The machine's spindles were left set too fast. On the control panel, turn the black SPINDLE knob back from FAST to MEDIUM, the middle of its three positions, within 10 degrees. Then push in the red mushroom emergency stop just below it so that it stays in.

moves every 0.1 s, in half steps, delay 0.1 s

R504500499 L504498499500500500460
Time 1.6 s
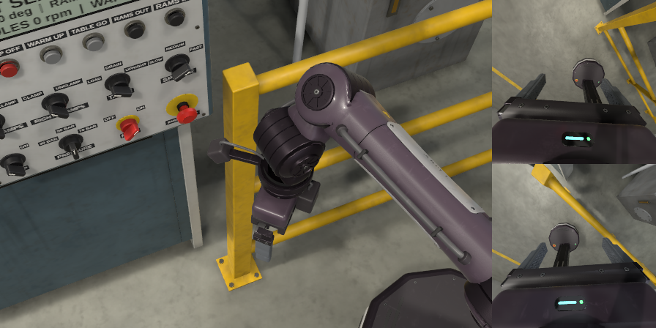C561 R550711465500600500538500592110e627649456 L510726351500600500539500592110e566657299

L502498500501504506460
L500498502503510512460e516494488
L499498502505516519500
L498500500506520525460
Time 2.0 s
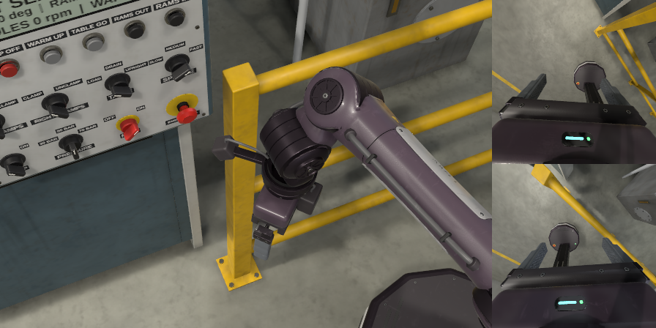C561 R550712465500600500538500592110e627649456 L509726351492600502545502589093e569656295

R504498501 L498500500508522527460
L496502501509522529460
L494504501509522529470
L494504501509524529500
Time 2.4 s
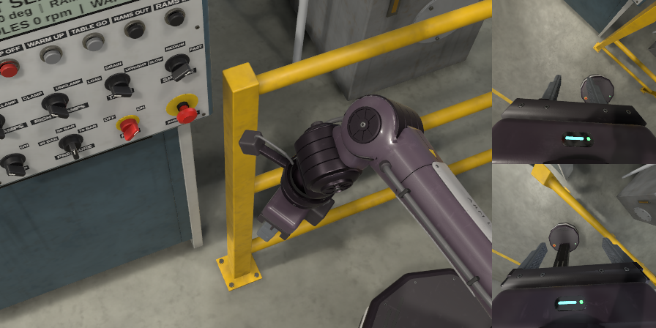C561 R550711465500600500538500592110e626649456 L508727351472595511559508581035e573662282

L495506503507524529500
L497506503506524527500
L496508501508522527500
L496512501509522529500
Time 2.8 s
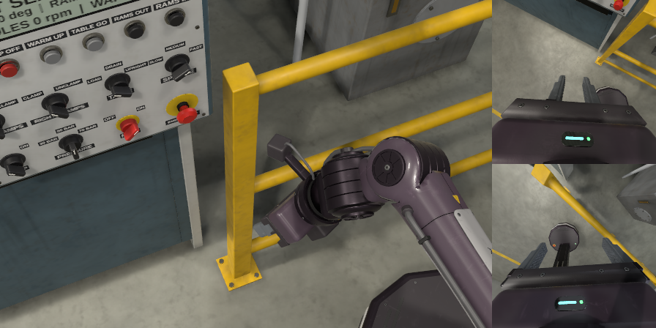C561 R550711465500600500538500592110e626649456 L506729351456587523570517570034e576671271

L496514501507524529500
L495514503507524529500
L493516506509522529500
L493518506508522527500
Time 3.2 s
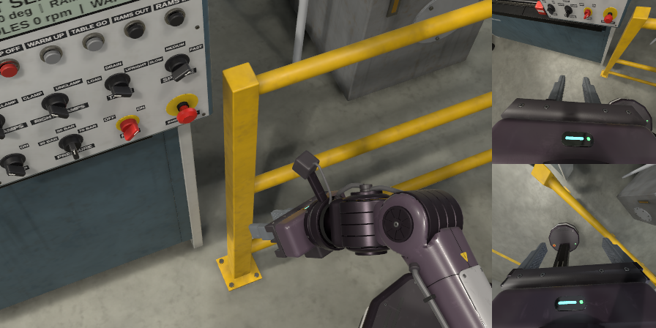C561 R550711465500600500538500592110e626649456 L504733352443573538576529558034e576690260

L494520510506522527500
L495522514507522529500
R504500501 L494522518507524529500e497680507
L491524521508524527500e517658519
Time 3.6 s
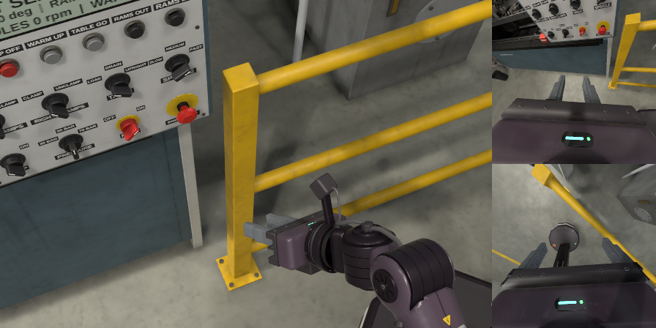C561 R550711465500600500538500592110e626649456 L502737355437558553578543546034e575725257

L489526523506522527500
L489526531507522529500
L486524538507522529500
L482524545509522529500
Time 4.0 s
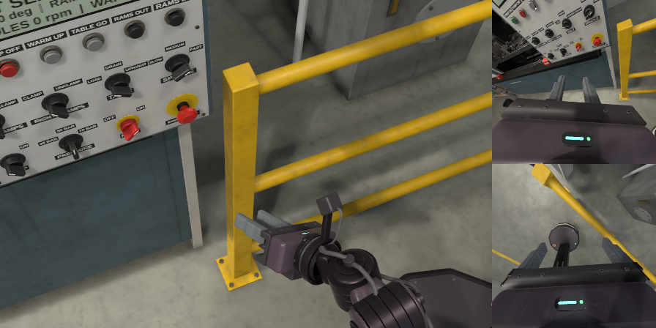C561 R550711465500600500538500592110e626649456 L499743361437541566574557536034e582748262

L478524557509524529500
L475522568507524531500
L471518579507524531500
L470516591509524529500
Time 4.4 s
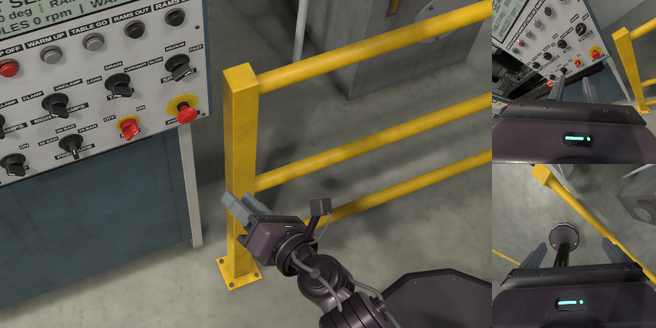C561 R550711465500600500538500592110e626649456 L493748373442526577567569528034e583755266

L468514598508522525500
L469510602507520523500
L469504604506518523500
L469502604505516521500
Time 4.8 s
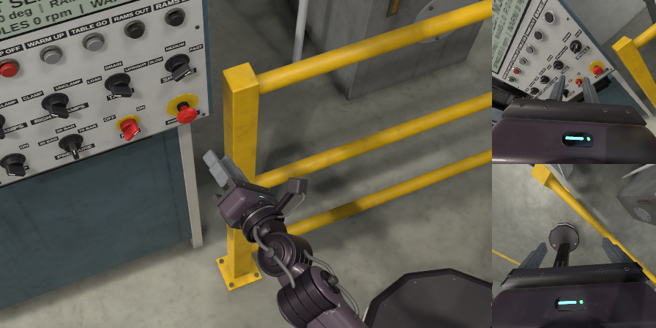C561 R550711465500600500538500592110e626649456 L485752395452511587557579522034e572763280

L471500602504514518500
L471498602504514516500
L475494586503512514500
L484494561502508510500
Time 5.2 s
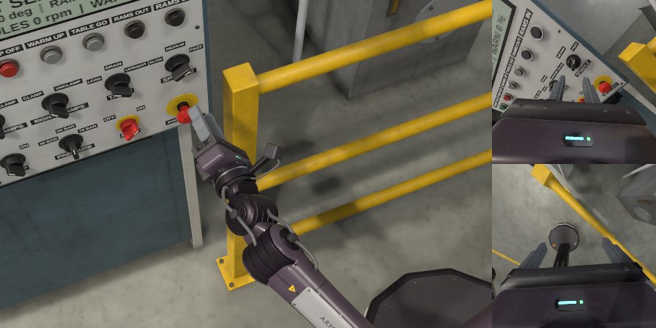C561 R550711465500600500538500592110e627649456 L477753419461501592548586519034e558766303

L491494533
L500496510
hold
L503498497
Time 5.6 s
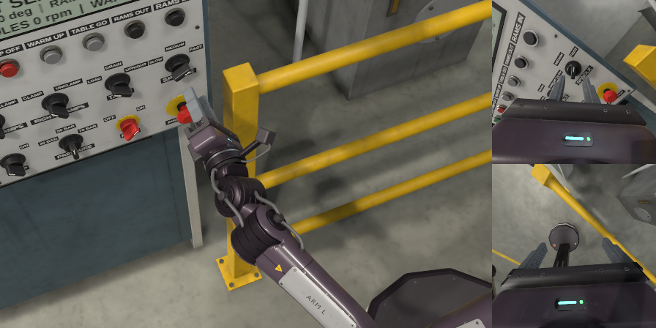C561 R550711465500600500538500592110e627649456 L476752424462500593547587519034e556765307

hold
hold
L495498514
L488498529
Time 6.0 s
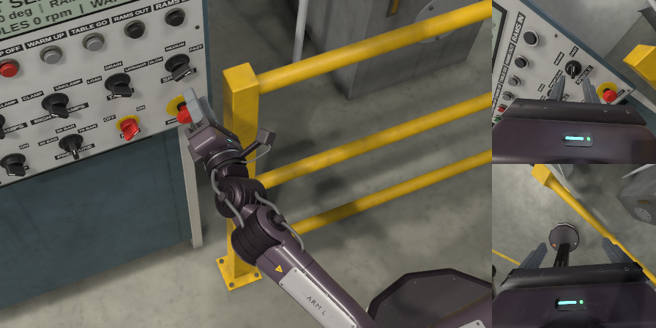C561 R550711465500600500538500592110e627649456 L475752424462500593547586519034e556765308

L485498541500500502500
L483498541500498502500
L486498536
L490498529500500500466
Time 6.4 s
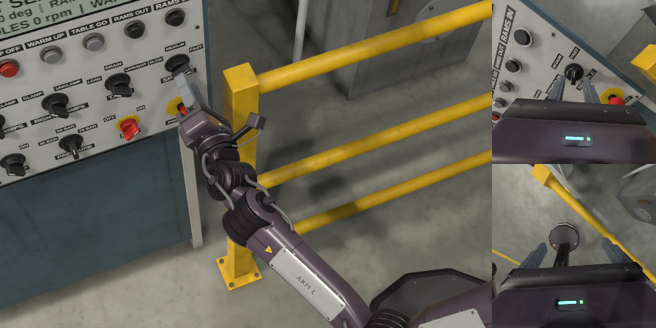C561 R550711465500600500538500592110e627649456 L471752432462500592546587519034e553764315

L494496520
L497498513
hold
hold
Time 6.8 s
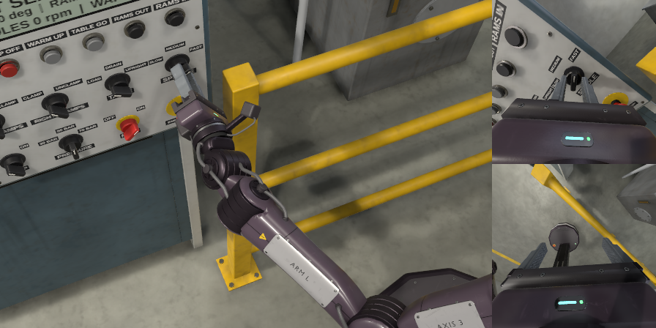C561 R550711465500600500538500592110e627649456 L470752437462500593546587519014e551762320

hold
hold
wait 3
L503498497508498482500
L504498499517498459500
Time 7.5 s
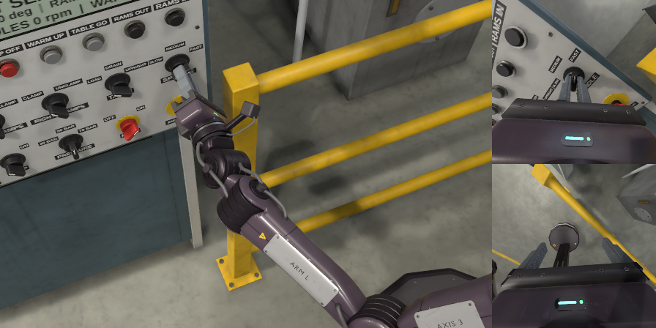C561 R550711465500600500538500592110e627649456 L470752437462500593548586520011e551762320

L504498499523500443500
L504498499527500434500
L504498499529500431500
L504498499529500431500
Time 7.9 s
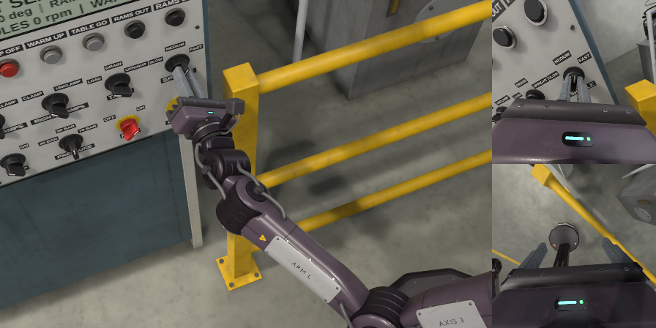C561 R550711465500600500538500592110e627649456 L469752437462500593579551533011e554765324

L504500499526500438500
L504500499522500447513
L504500499516500463500
L504500499508500482500
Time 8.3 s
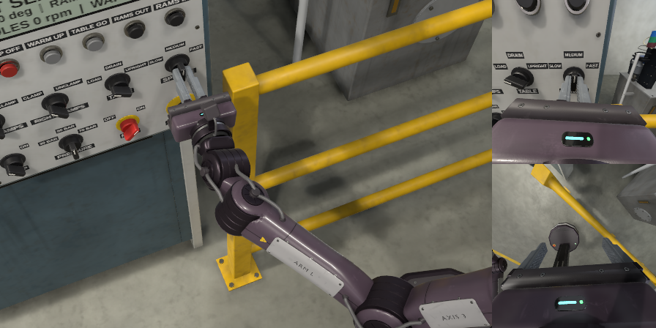C561 R550711465500600500538500592110e627649456 L469752437462500593592506538011e557768330

L504498499504498493500
L501496498
hold
hold
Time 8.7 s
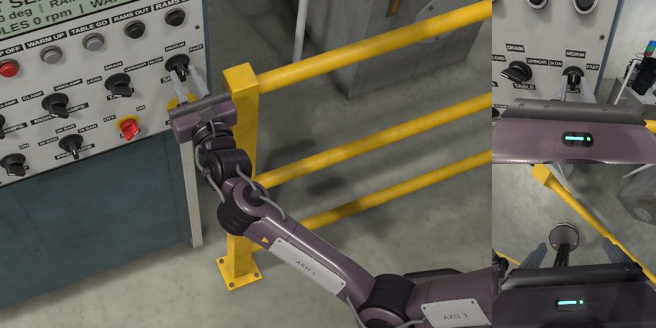C561 R550711465500600500538500592110e627649456 L470752437461500592592499539024e558769331

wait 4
L505496497
hold
L504496499
hold
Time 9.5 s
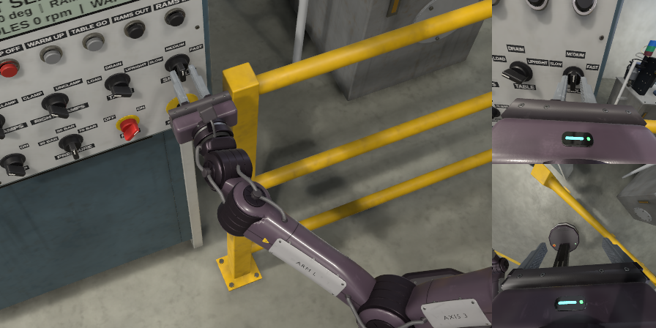C561 R550711465500600500538500592110e627649456 L470752436461500592592500539024e558769331

hold
L507502488
L511506477
L513516470
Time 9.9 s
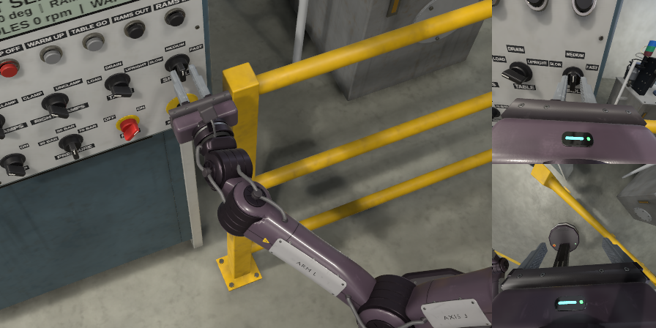C561 R550711466500600500538500592110e627649456 L471753435461500592592500539024e559770329

L513532468499502502476
L512556472
L509574479500500500500
L507588486
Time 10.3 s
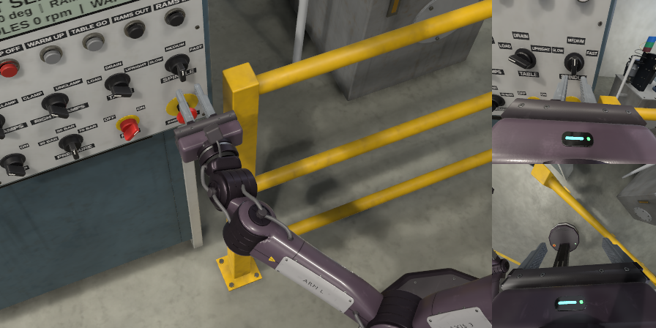C561 R550711465500600500538500592110e627649456 L473760430462500593593501538024e562773325

L504590493
L504580499
L501564504
L498542509
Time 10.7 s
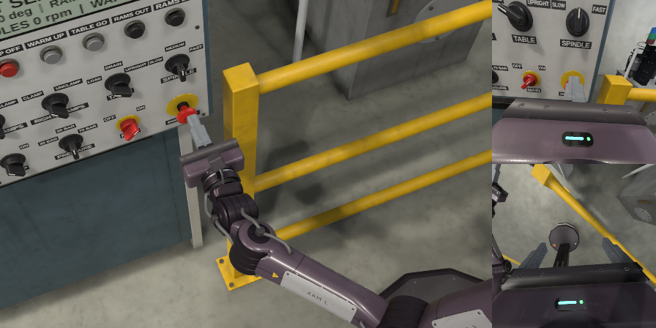C561 R550711465500600500538500592110e627649456 L473779428462500593593500538000e565775324

L499524513
L497508515
L496500517
L496498517
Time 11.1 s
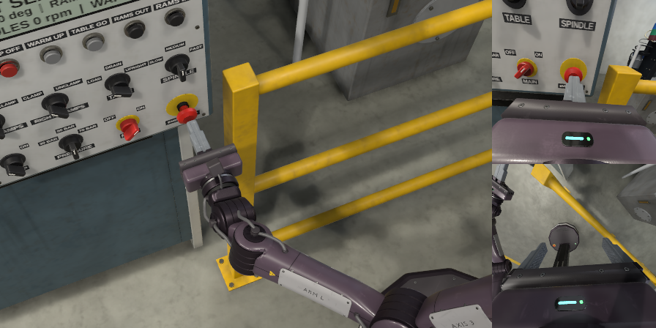C561 R550711465500600500538500592110e627649456 L472786431462500592592500538000e563773328

L495498515
L496498511
L496498511
L498498509
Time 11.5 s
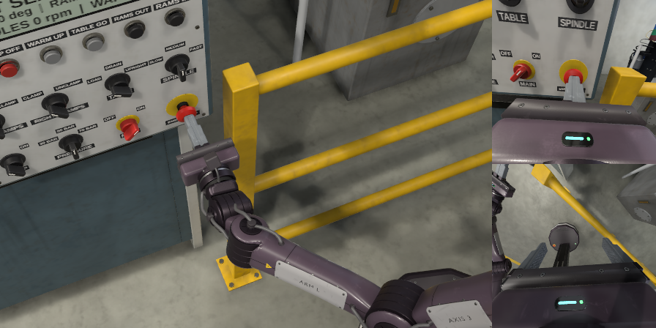C561 R551711465500600500538500592110e627649456 L471786434462500592592500538000e562772330

L502498500500500500510
L502498501500500500505
hold
hold
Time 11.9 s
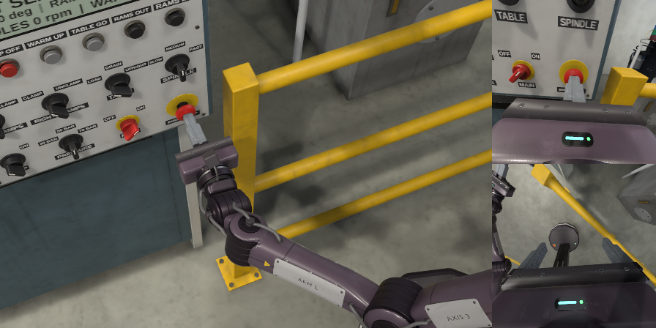C561 R550711465500600500538500592110e627649456 L471786434462500592592500538000e561772331

hold
L503496497
L509496486
L515498470500500500540
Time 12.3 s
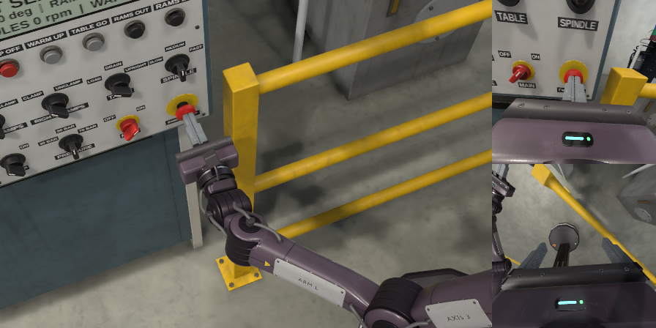C561 R550711466500600500538500592110e627649456 L471786433462500592592500538000e562773329

L525498449502500500540
L531498433502500500540
L531498425500500500540
L530498429500500500540
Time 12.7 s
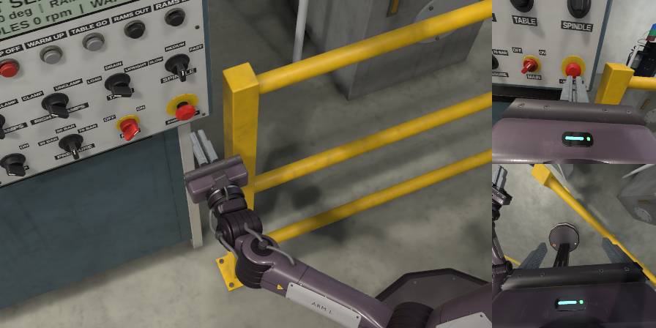C561 R550711465500600500538500592110e627649456 L477786420462500592592500538020e570778318

L525498443500500500540
L519498460500500502540
L510498481500500502540
L503500495500502500540
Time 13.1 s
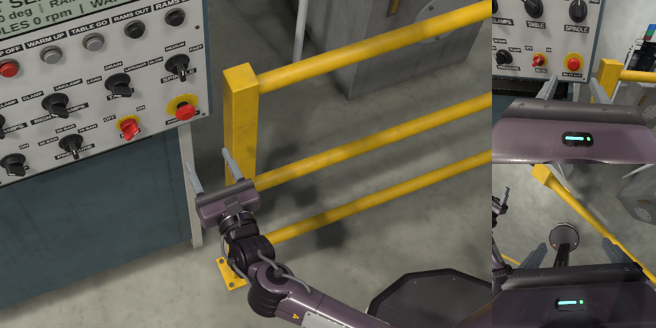C561 R550711465500600500538500592110e627649456 L480786411461500592592500539071e574779311

L502498501502502500532
hold
hold
hold
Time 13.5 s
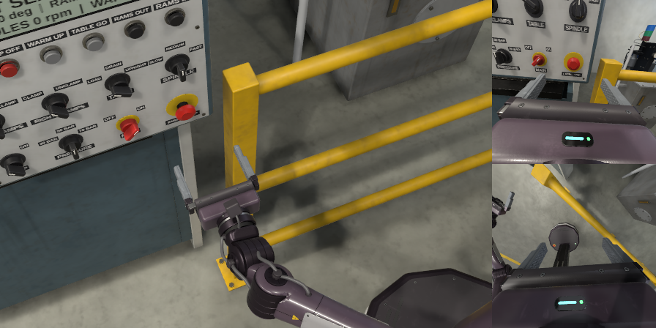C561 R550711465500600500538500592110e626649456 L480786411462500593593500538110e574779311

hold
hold
hold
hold
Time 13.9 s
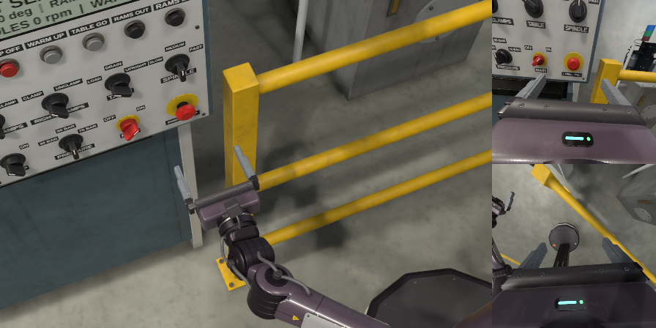C561 R550711465500600500538500592110e627649456 L480786411462500593593500538110e574779311

hold
hold
hold
hold
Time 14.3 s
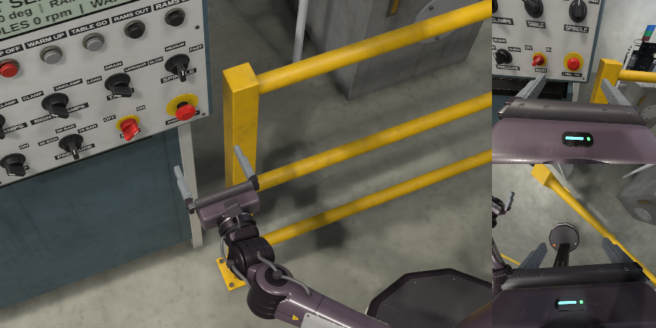C561 R550711465500600500538500592110e627649456 L480786411462500593593500538110e574779311

done
